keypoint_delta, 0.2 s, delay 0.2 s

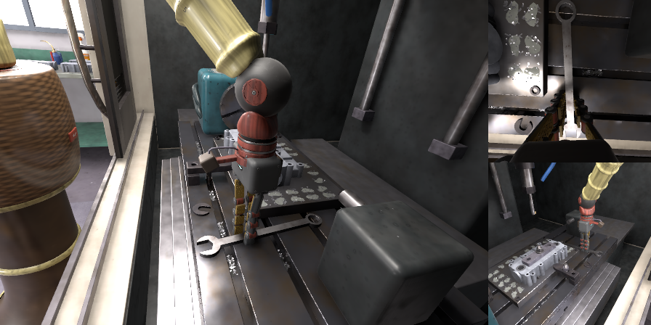R 33 338 349, 0 100 0, 38 0 -93, 16. Camera 359, 4 47 88, 100 -8 0

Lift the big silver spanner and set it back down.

R500500500492500517506500484
